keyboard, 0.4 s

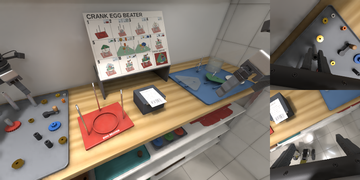R 293 191 255, -6 94 34, 98 0 19, 110. L -501 318 414, 10 98 14, 84 0 -54, 15. Base. Camera 418, 0 60 80, 100 0 0

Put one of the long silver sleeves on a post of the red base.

L> r16 x15
